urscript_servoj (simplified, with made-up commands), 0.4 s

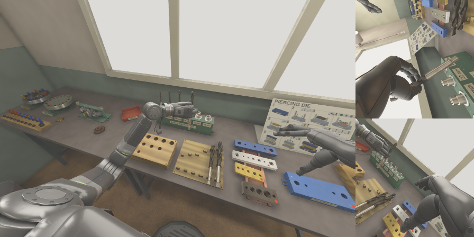R joints 90 85 -78 136 -100 42 -150, 386 -208 314, 24 29 -93, 81 46 36, 96, tips 15 -12 123, 21 106 124, 4 106 125, -13 107 122, -28 104 102. L joints 28 27 -12 107 64 -54 -93, 571 152 240, 91 -11 -39, 7 99 -11, 11, tips 16 -34 124, 24 -60 125, 7 -60 125, -10 -43 56, -22 -42 50. Torso joints 372. Base. Head 21 41. Camera 71 30 625, 70 28 -66, 36 -93 0
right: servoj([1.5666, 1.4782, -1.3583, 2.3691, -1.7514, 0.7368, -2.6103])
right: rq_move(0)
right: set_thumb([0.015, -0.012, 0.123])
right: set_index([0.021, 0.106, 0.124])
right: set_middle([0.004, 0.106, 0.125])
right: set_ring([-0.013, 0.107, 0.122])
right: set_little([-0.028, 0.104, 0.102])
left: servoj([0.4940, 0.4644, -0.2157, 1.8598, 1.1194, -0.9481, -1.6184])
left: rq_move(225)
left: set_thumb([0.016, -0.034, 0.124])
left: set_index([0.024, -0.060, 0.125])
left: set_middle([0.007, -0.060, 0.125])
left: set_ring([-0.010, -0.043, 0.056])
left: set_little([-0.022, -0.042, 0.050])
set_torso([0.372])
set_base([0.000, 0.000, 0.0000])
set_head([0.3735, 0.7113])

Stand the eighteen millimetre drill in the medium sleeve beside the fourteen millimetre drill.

right: servoj([1.5651, 1.4786, -1.3594, 2.3695, -1.7533, 0.7351, -2.6101])
left: servoj([0.5677, 0.4369, -0.1959, 1.6734, 1.2354, -0.7462, -2.0391])
left: rq_move(255)
left: set_thumb([0.017, -0.055, 0.116])
left: set_index([0.022, -0.050, 0.122])
left: set_middle([0.005, -0.049, 0.120])
left: set_little([-0.021, -0.041, 0.051])
set_base([0.000, 0.000, 0.0004])
set_head([0.3752, 0.7110])
